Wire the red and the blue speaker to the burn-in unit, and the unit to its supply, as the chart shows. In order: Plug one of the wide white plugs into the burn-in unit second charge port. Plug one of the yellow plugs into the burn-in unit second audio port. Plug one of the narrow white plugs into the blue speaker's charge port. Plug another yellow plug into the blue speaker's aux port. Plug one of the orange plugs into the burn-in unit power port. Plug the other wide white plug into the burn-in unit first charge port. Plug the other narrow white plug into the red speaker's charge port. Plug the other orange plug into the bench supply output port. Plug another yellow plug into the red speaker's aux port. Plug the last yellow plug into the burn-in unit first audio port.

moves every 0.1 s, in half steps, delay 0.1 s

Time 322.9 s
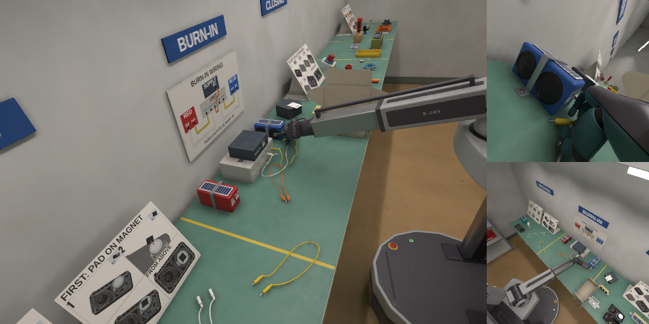C535 R534693564491594533510468594005t517530604i518565605m506536587r491531578l482532570e558647508

hold
R496504501494502498500
R492504499490506499500t500502500i500499500
Rt501505500i501496500
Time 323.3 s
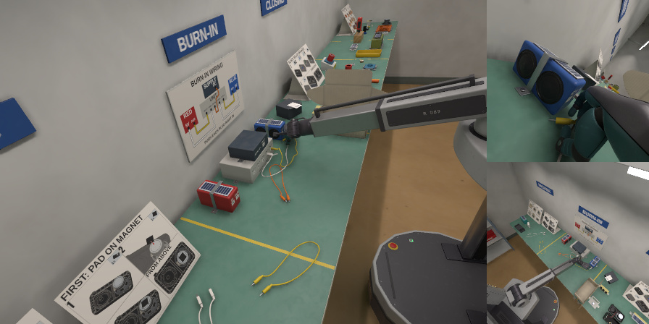C535 R533694564492595529512472595004t516531604i518565605m506536587r491531578l482532570e557646510

Ri500496500
Ri501495499
Ri500495499
Rt500501500i501495499
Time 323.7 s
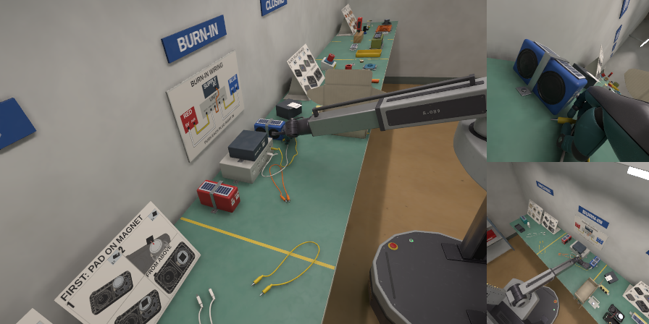C535 R533694564493596529512472595000t518535604i519560604m506536587r491531578l482532570e556645510

Rt500499499i500498499
Rt500505497i501494497m500499498r500499497l501500498
Rt501509495i502491495m501498496r500499496l502499496
Rt501510495i502491494m501498496r500499496
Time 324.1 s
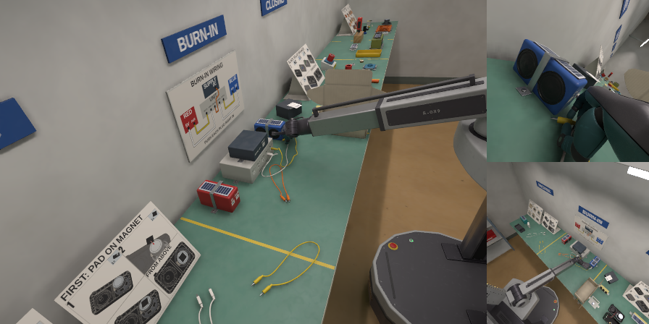C535 R533694564493595529512472595000t518536604i520557603m506535585r492531576l482532568e556645510

Rt501511494i502491494m500498496r500499496l502499496
Rt501509495i501493496m500498496r500499496l502499496
Rt500506496i499496498m500499496r500499496l501499496
Rt501507496i498495498m500499496r500499496l501499496
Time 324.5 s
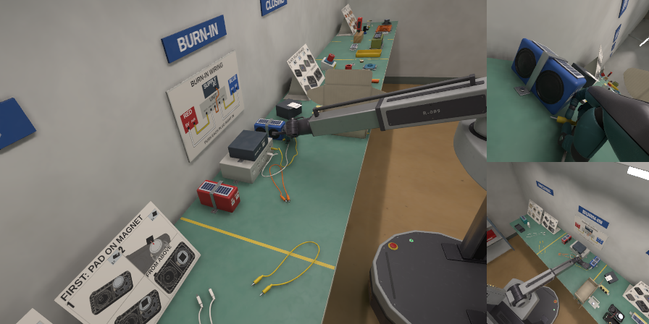C535 R533694564492595529513472595000t517537605i522555603m507532579r492529572l484530563e556646510

R497502501i499496498m500499496r500499496
Rt501505497i500496498m500499496r500499496l500500498
Rm500500496r500499496l500501499
R500498500r500500496l500501499
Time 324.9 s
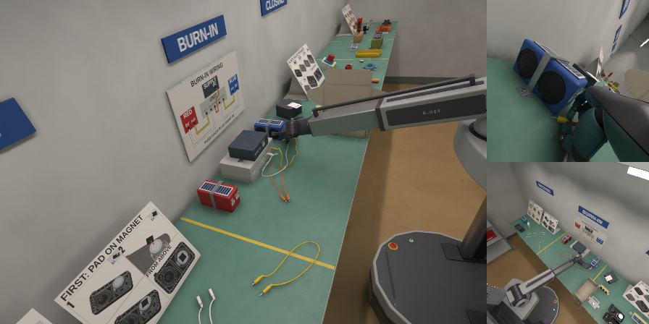C535 R533694564493595529512472595000t517537605i520556603m507532575r492528569l484530560e556646510

R505492498i501495497m500500497l500501499
R509484492t501506496m500500497r500500497l500501499
R511480491r500500497l500501499
R511480491m500501498
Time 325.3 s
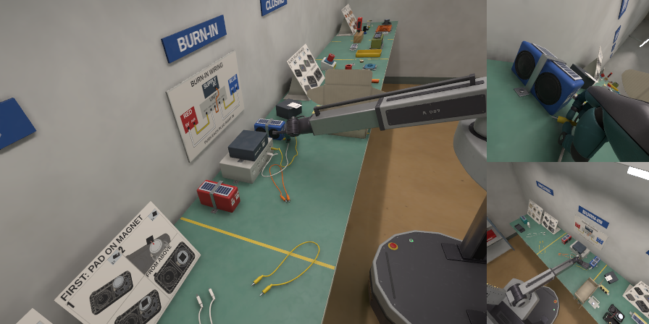C535 R534691563493595529512472595000t518537605i520556603m507532571r492528566l483531557e558643508

R512484496499502502500r500501497
R511486498502504507500
R511488498504510512500
R511488498507514517500
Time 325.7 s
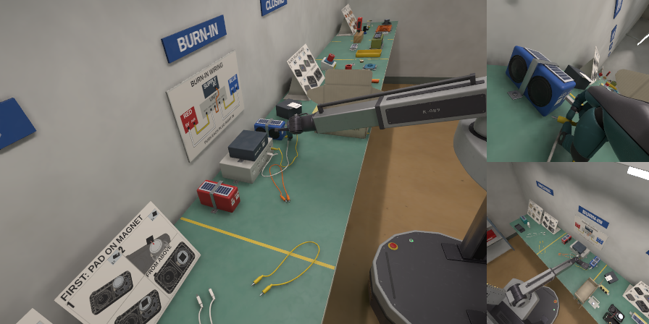C535 R537687562489595530517472594000t518537605i520556603m507533570r492529564l483531557e561641507

R513488500509516522500
R515488501510518527500
R517488500512520527500
R517488500512520525500
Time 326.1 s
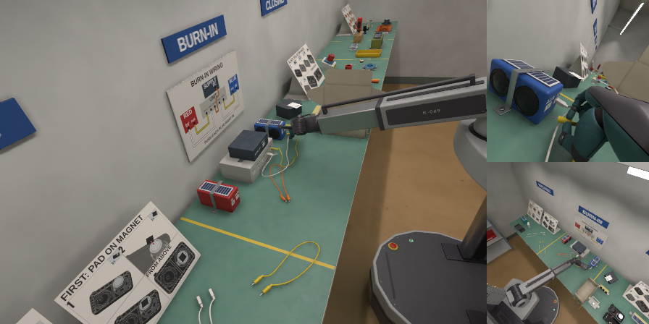C535 R540685562476589540535470589000t518537605i520556603m507533570r492529564l483531557e565641504

R515488501511518525500
R512488502507516522500
R505492504505512516500
R499496504505508510500
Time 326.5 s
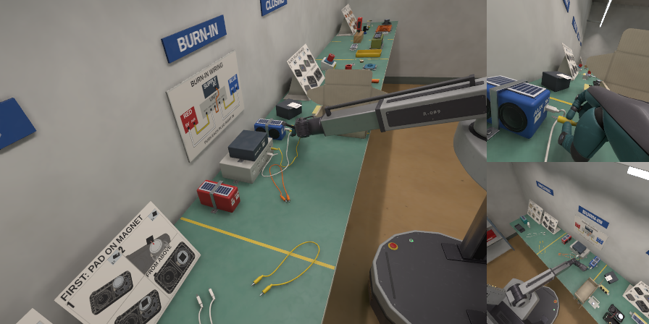C535 R542682562467581548550471582000t518537605i520556603m507533570r492529564l483531557e567642502

R497498503
hold
R497500501500500500500
hold
R497502501
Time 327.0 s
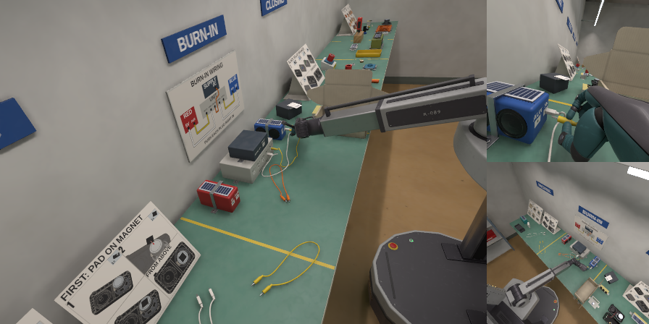C535 R542681563467580550552471581000t518537605i520556603m507533570r492529564l483531557e566643502

R492510504499500497500
R487518506498500495500
R482520509498498495500
R482518509498498495500
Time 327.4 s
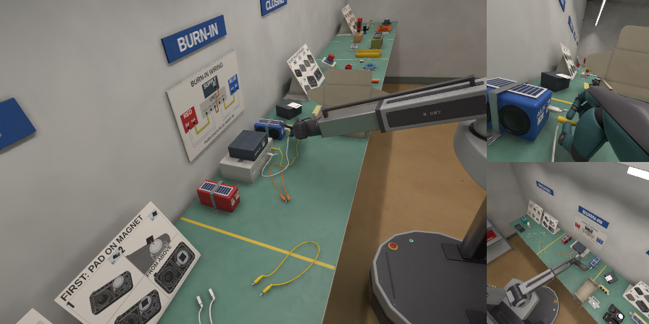C535 R539684564469581549550471581000t518537605i520556603m507533570r492529564l483531557e564645503

R487512508498500495500
R489506507
R490502505
R490500505
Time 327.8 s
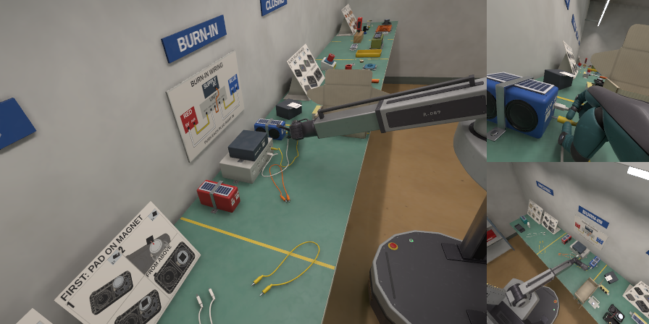C535 R537686565470583548550471582000t518537605i520556603m507533570r492529564l483531557e560646505

R492500504
R495500502
R495500502
R495500502
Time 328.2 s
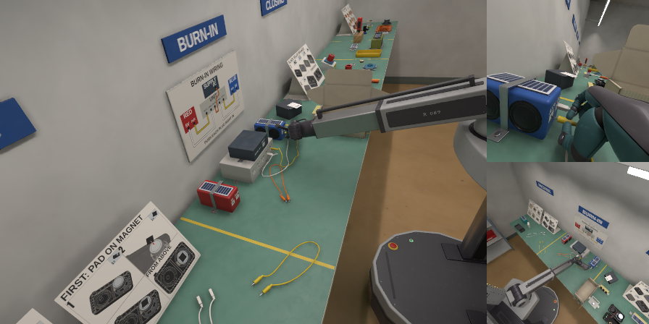C535 R536686566470583548550471582000t518537605i520556603m507533570r492529564l483531557e559646505

hold
hold
hold
hold
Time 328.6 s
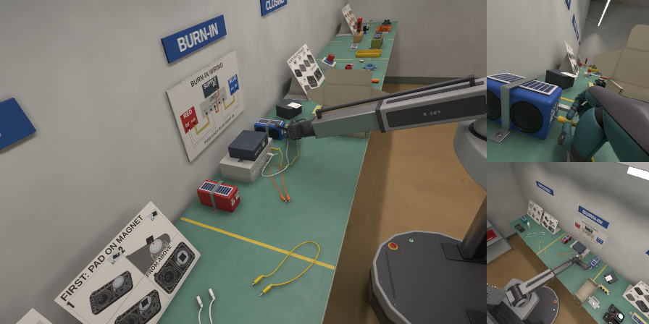C535 R535686566470583548550471582000t518537604i520556603m507533570r492529564l483531557e559646506

R497500501t500507496i500493496
R495500502
R492500504
R492500506t501508495i502492495
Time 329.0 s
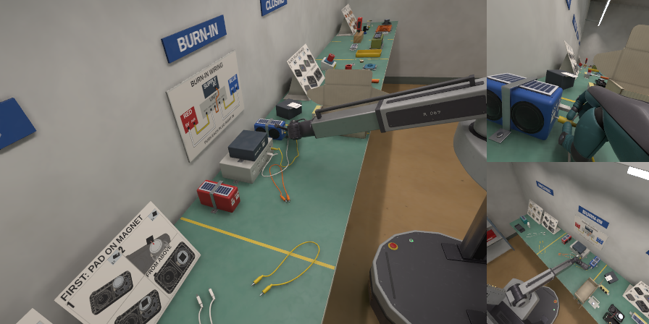C535 R535686566470583548550471582000t517537605i519556603m507533570r492529564l483531557e558646506

Rt501509494i502491493
Rt502511493i502489492
Rt502512492i501488491
Rt503514491i500487491
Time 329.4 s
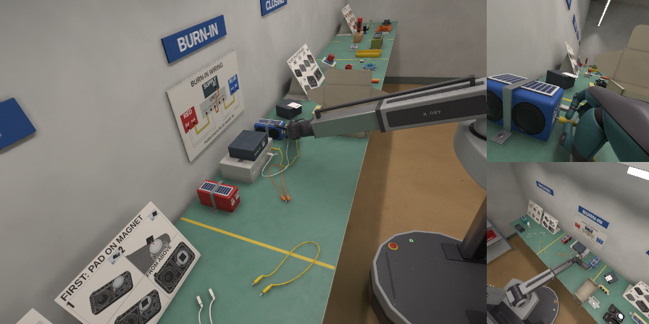C535 R534686567470583548550471582000t516538604i522556603m507533570r492529564l483531557e558646506

Rt504516490i501486489
R497498501i502485489
R497498501499502502500
R495500502498508506500
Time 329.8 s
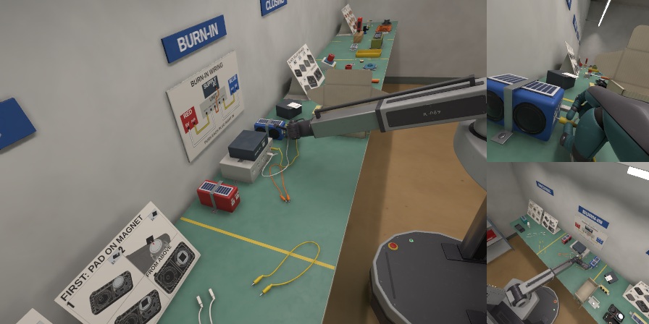C535 R534686567470583548550471581000t515537605i520556603m507533570r492529564l483531557e558646506

R492500504496512507500
R490500503496508505500
hold
hold
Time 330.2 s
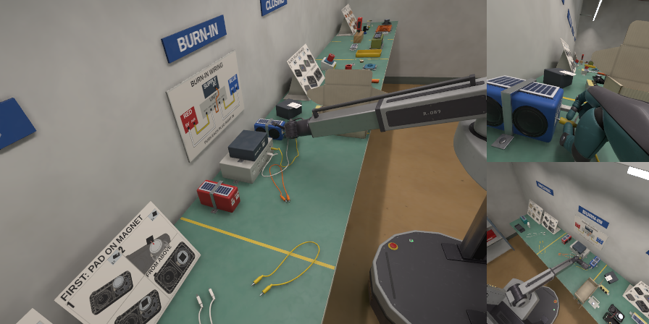C535 R533686567470582548556474579000t515537605i520556603m507533570r492529564l483531557e555645507

R497500503
hold
R500500500
hold
hold
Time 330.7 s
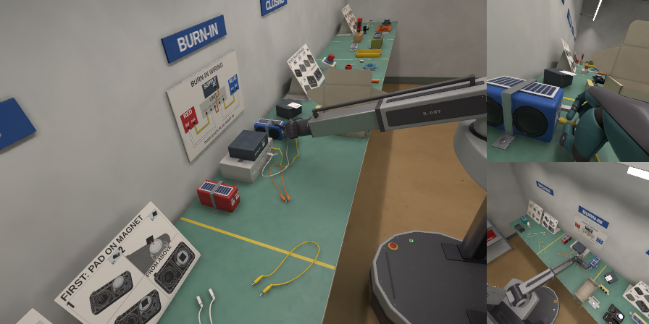C535 R533686567470582548556474579000t516537605i520555603m507533570r492529564l483531557e555645507

R497500501
Rt504514490i502488491
Rt502506497i501495497r500500499
Rt500499500i500501500r500500501
Rr499500500
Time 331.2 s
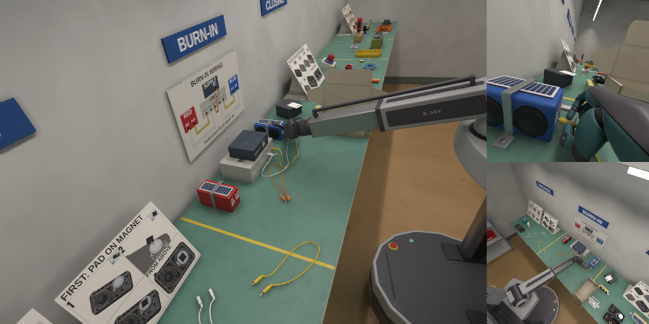C535 R533686567470582548556474579000t516537605i520556603m507533570r492529564l483531557e555645507

Rr500500499
Rt500498500i500501500r500500499
Rt500497500i500503501
Rt500494501i499507501m500500504r500500503l500500502
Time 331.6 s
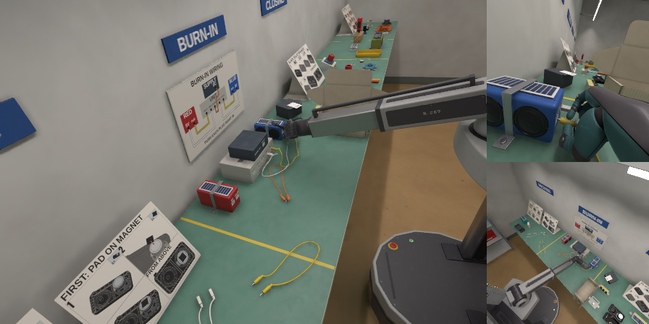C535 R533686567470582548556474579000t516535605i520557604m507533570r492529564l483531557e555645507

Rt501497499m500501510r499501507l500500504
Rm500502511r499501505l500500509
Rt502500499i499501500m500503510r499502509l500501507
R501502503t501500500m500502507l500501508
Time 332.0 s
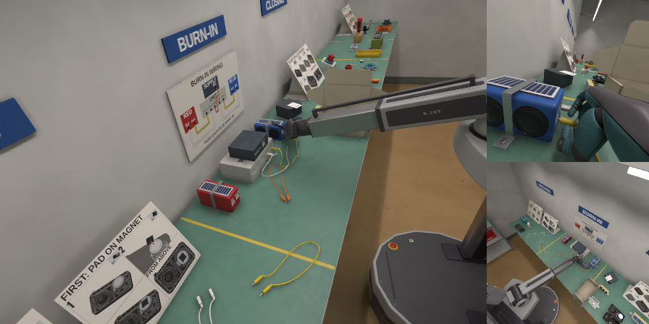C535 R533686567470582548556474579002t517532604i519564604m507534581r492530572l482531564e555645507

R501504503m500502505
R501506503r500501503l500500504
R501506503l500501502
Rm499500501l500501502
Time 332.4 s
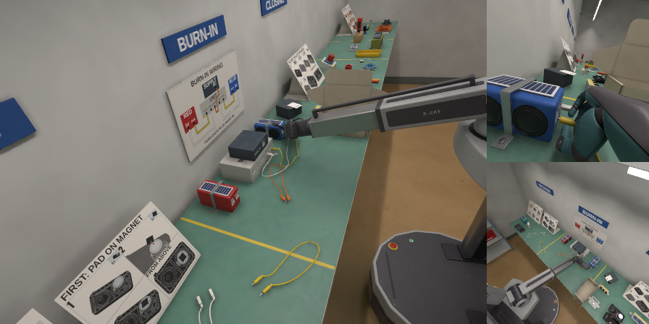C535 R533687567470582548556474579003t517532604i518563604m507536586r491531578l482532569e556646507

hold
Rt500503500i500498500
Rt500505500i500496500l500500501
Ri500496500
Ri500496499
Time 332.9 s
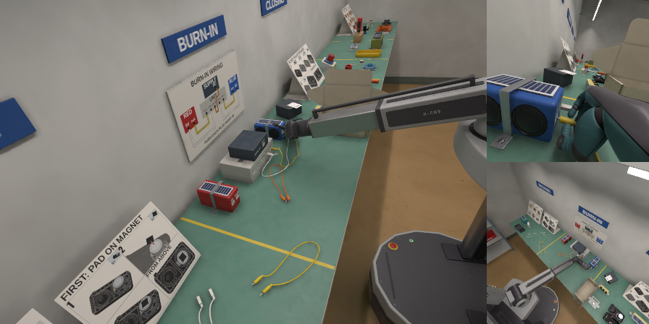C535 R533687567470582548556474579000t517535604i519560604m506536587r491532579l482532570e556646507

Rt500502500i501495499
Rt500499499i500498499
Rt501508495i502491495m500499497r500499497l501500498
Rt502516490i503485489m501498496r500499496l501499496
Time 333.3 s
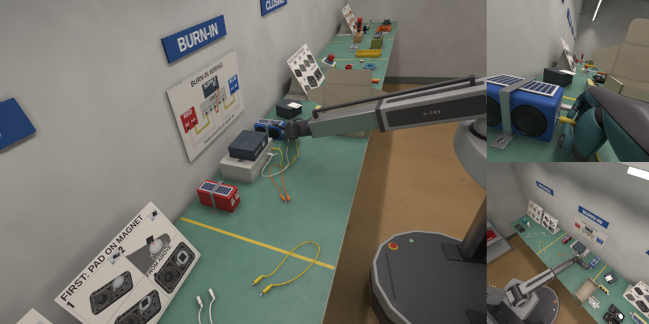C535 R534687568470582548556474579000t517535604i519558604m506536587r491532579l482532570e556646507

Rt503519487i504482486m501498496r500499496l502499496
Rt503520487m500498496r500499496l501499496
Rt503520486m500498496r500499496l501499496
Rm500499496r500499496l501499496
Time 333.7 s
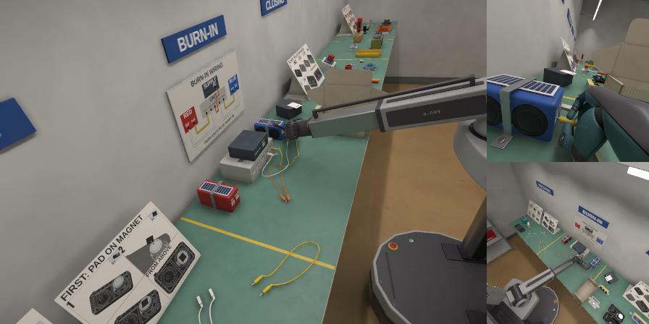C535 R533687567470582548556474579000t517537605i520555602m507533581r492530574l483531564e556646507

Ri503484488m500499496r500499496l501500496
R497500501497504501500t504523482i504481485m500499496r500499496l501500496
R491500501496512507500t504524481i504481484m500499496r500499496
R486502504494518511500m500499496r500499496l500500497
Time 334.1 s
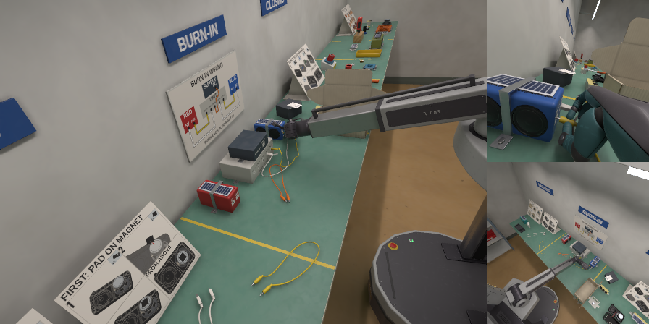C535 R533687567470583548558476578000t517537605i520555602m507532576r492529570l484531560e555646508

R483502507492522512500t505524481i505480483m500500496r500499496
R483502507492520512500r500500496
Rm500500497r500500496
R487504506497504501500
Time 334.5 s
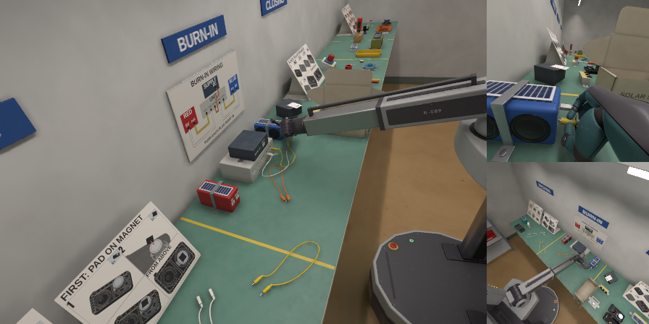C535 R532687568470582548570485570000t513538604i520555602m507532572r492529567l484531557e550644510

Rm500501498r500500496
hold
R487504506
R485504507
R482504509
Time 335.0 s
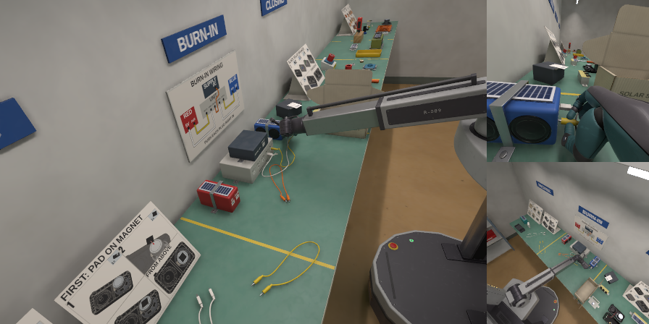C535 R532687568470582548571485569000t513538604i520555602m507533570r492529565l483531557e550644510

R480504510
R480504510
hold
hold
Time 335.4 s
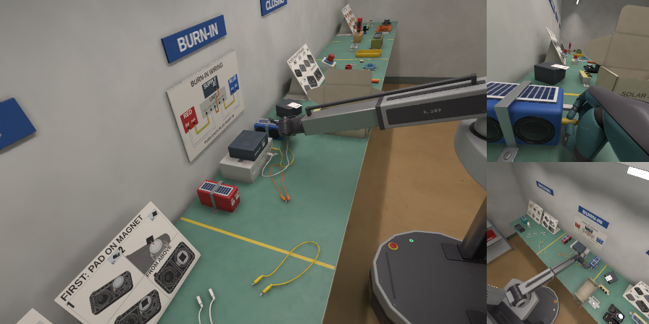C535 R531687569470583548571485569000t512539604i520555602m507533570r492529565l483531556e548644511

R493504502
R498502499
R501502498
R506502496
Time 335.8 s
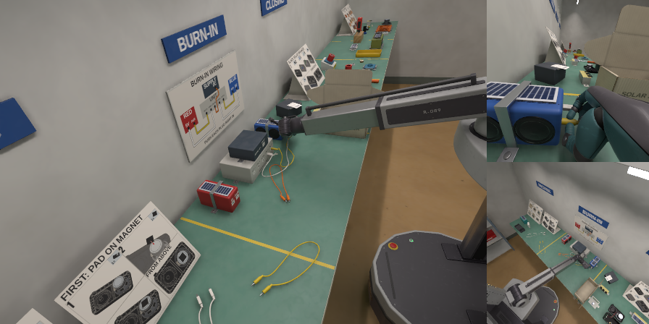C535 R531687569470582548570485569000t512538604i520555602m507533570r492529565l483531556e549644511

hold
hold
hold
Rt507522483i504482486m500500501r500500499l500500502
R501500498t506512491i502492494m500501507r500500504l500501505
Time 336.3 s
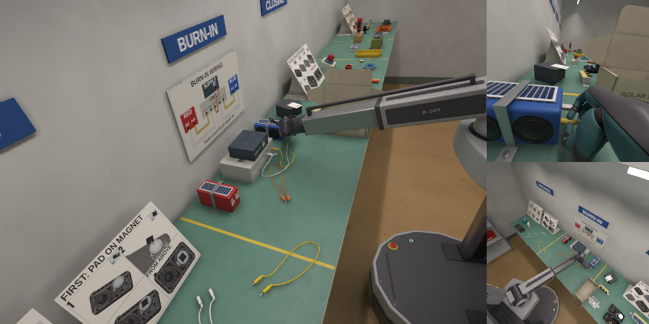C535 R532687568470583548570485570000t514538605i520555602m507533570r492529565l483531556e549643510

R504494495t504499499i499504501m500502512r500499507l500501511
R508486490t503493500i499509503m499503513r499501507l500501508
R512474483t503492499i499510502r499501505
R515466480m500501505r499501503l500500502
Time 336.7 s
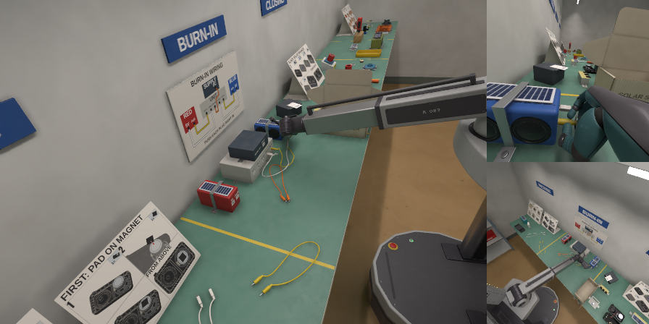C535 R533685567470583548570485569000t517534604i519561604m506535583r492530573l483531565e550642509

R521460476t501498499i500502500m500501503r500501503l500501502
R526458473t500501500r500501503l500501502
R520464477t500501500i500499500r500501503l500501502
R511470487l500500504
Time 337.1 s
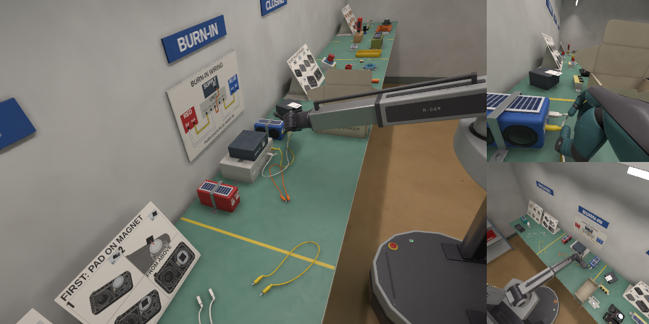C535 R537676561470583548570485569005t517531604i518565605m506536586r491531577l482532567e555635504

R503484497500500500500
Rl500500502
hold
R500500500
hold
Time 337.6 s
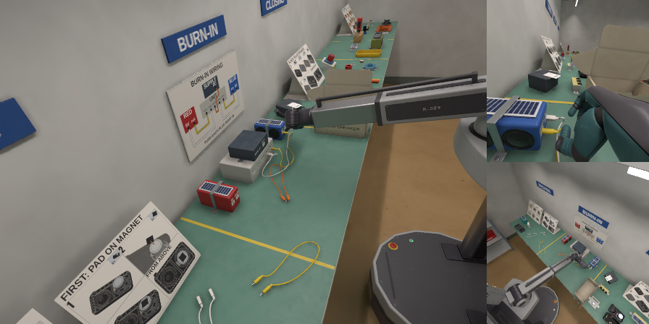C535 R538673560470583548570485569005t517531604i518565605m506536586r491531579l482532570e557631503

hold
R496502482500490500500t500499500i499501500
R493506459498480499500
R491506440499468497500
R489506428499458497500
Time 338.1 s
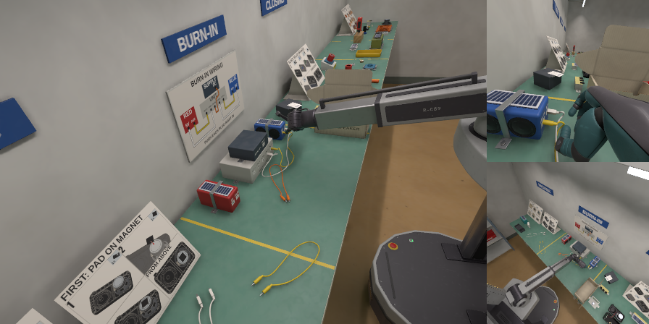C535 R537674552465583543560485579006t517530604i518566605m506536587r491531579l482532570e561632496

R487506420497450497500
R486506417497444497500
R487504421497440497500
R487504426495440496500
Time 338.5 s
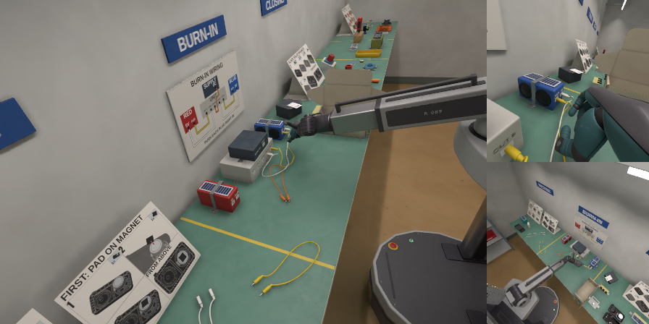C535 R534675534454585525524485596006t517530604i518566605m506536587r491531579l482532570e574631484

R486504430495440496500
R485506432497438497500
R487506434497438497500
R487504434495440496500
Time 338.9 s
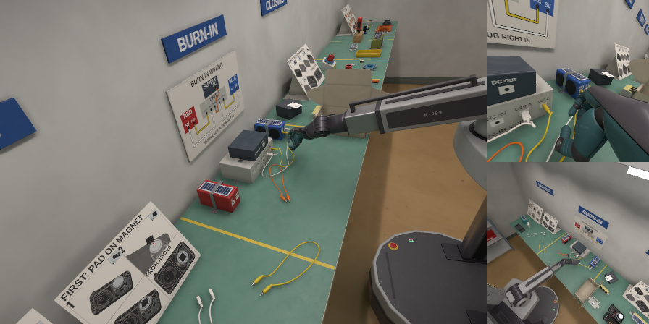C535 R531677520451587504485487598006t517530604i518566605m506536587r491531579l482532570e583630481

R486504436495440496500
R486506436497440497500
R484506435497440497500
R482506435495438496500
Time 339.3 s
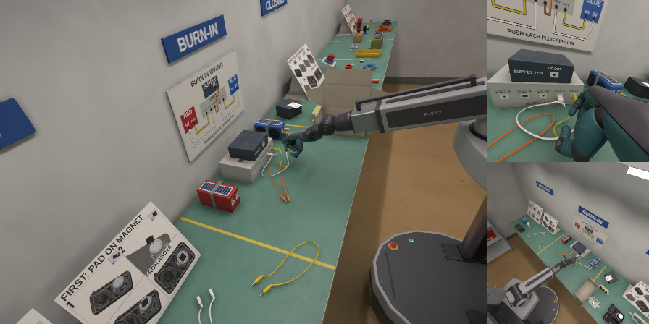C535 R528678503459589479440491580006t517530604i518566605m506536587r491531579l482532570e588630482

R481506432495438496500
R480506430495438496500
R480508428495438496500
R480510423495438496500
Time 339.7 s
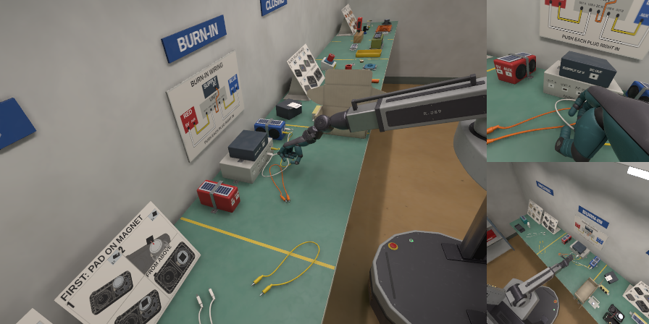C535 R525680487476589462411495546006t517530604i518566605m506536587r491531579l482532570e584630484

R477512418495440496500
R476514416493442496500
R479518419495448496500
R484520431496458499500
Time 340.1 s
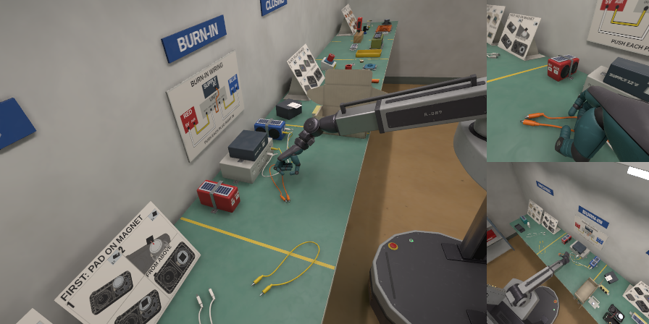C535 R521683469496589454400499506006t517530604i518566605m506536587r491531579l482532570e572633483

R488522449496472499500
R492522468496486499500
R495514484498494499500
hold
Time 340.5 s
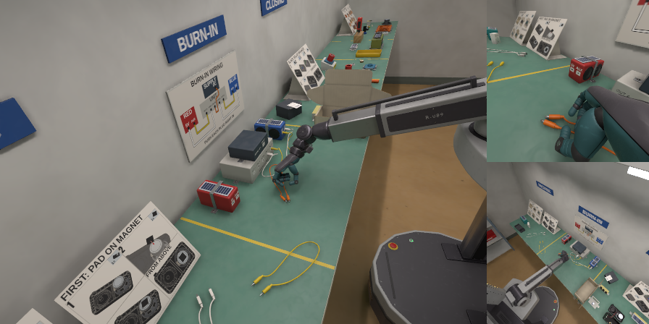C535 R520687461503588453400500493006t517530604i518566605m506536587r491531579l482532570e567637480

hold
R499500502498500499500
hold
R500500500500500500500t500498500i500502500
R502504494508500501500t500496500i500503500
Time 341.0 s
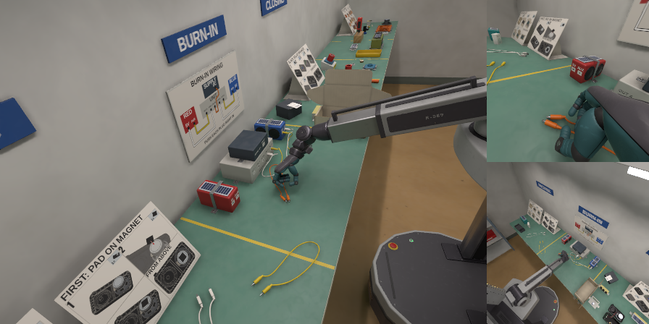C535 R520687460504588452400500492006t517530604i518566605m506536587r491531579l482532570e567637480

R505508487516500501500t500497500
R508510477525498500500
R510514472527498501500
R508516477525498502500
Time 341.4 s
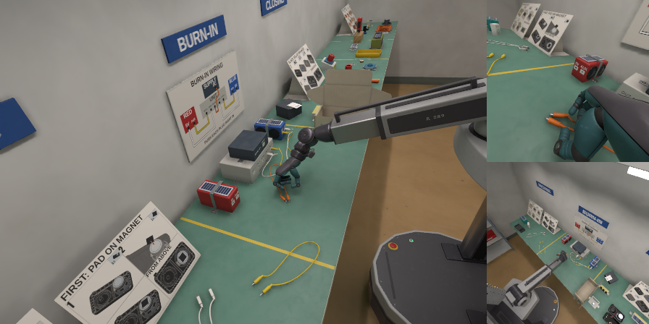C535 R521689457503594465400500492011t518527604i518569605m506536587r491531579l482532570e569635471

R505518485518500502500
R501520492
R499524497
R496520501
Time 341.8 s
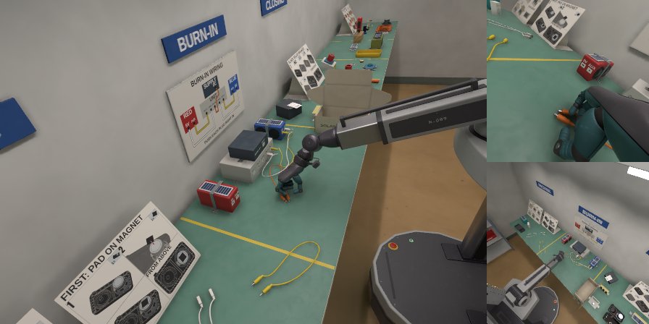C535 R522693454502597475400500492011t518527604i518569605m506536587r491531579l482532570e571636466

R489512501
R487506500
R485506499i499502502
R487506500
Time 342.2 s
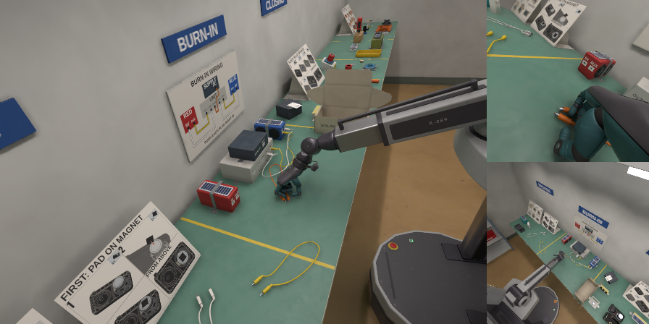C535 R520695454502597475400500491009t518527604i519566603m506536587r491531579l482532570e568639466

R489506501i498505503
R497506501501500498500i498507504
R504506501i498506503
R506500502i499501501
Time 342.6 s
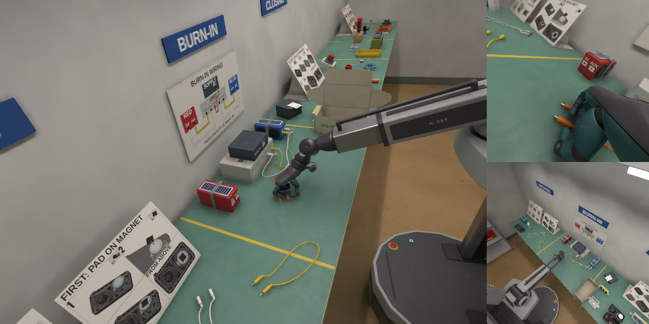C535 R519696454502597475400500491011t517527604i517569605m506536587r491531579l482532570e567640466

hold
Ri500499500
Ri500499499
hold
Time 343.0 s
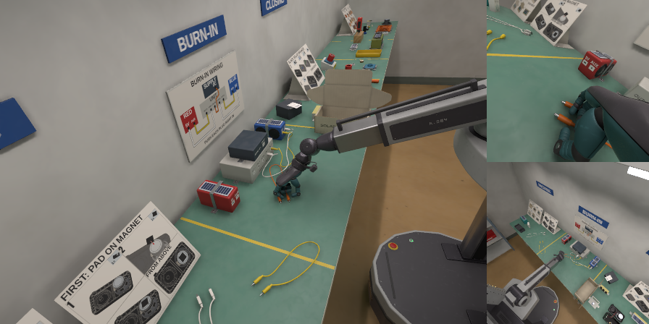C535 R520696454503597475400500491012t517527604i517571606m506536587r491531579l482532570e568639466

R499502502i500498499
R499502502t500501500i500498499
Rt500504500i501495499
R500502500
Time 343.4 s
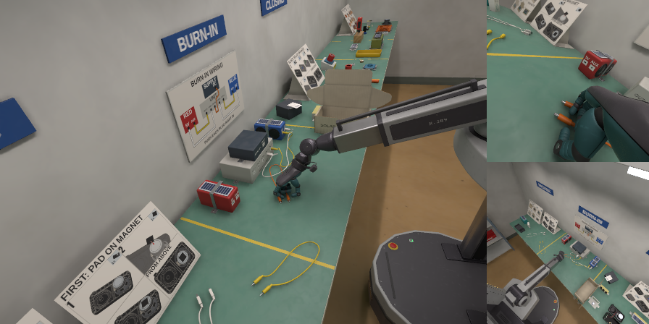C535 R520696454503597475400500491011t517527604i517569605m506536587r491531579l482532570e568640466

Rt500504500i501495500
Ri500496500
Ri500495500
R499502502t500502500i500495499
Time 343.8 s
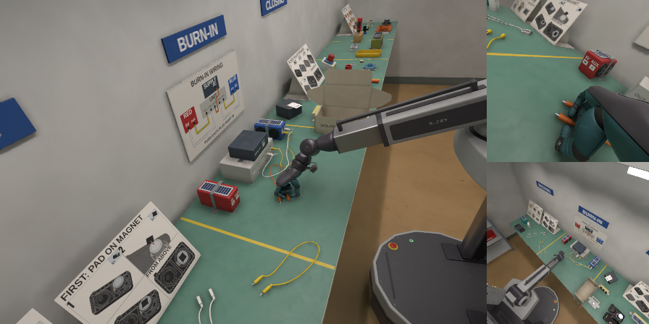C535 R520696454503597475400501491004t517531604i518564605m506536587r491531579l482532570e568640465

R499504502t500503500i501495499
R499504502t500503500i501495499
R499504502t500504500i501495499
Ri500498499
